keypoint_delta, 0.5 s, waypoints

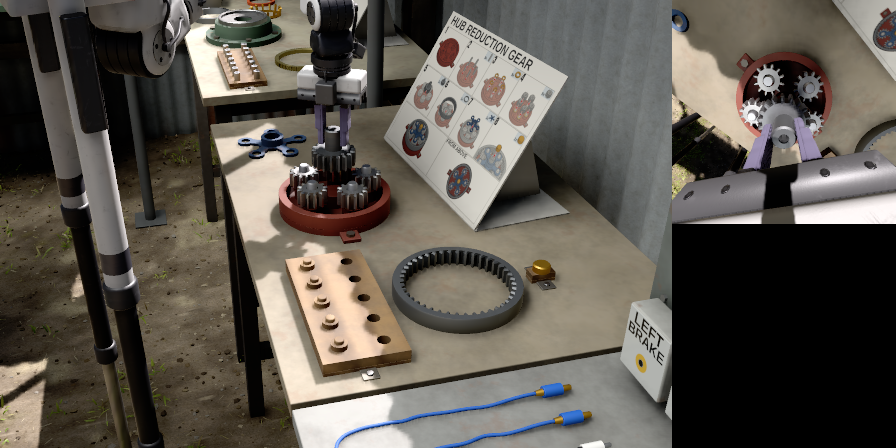R -12 584 1318, 0 100 0, 96 0 -30, 30. Base. Camera 726, -1 50 87, 100 1 0

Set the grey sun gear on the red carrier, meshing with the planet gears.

R500526502512499496490499502 B500500500
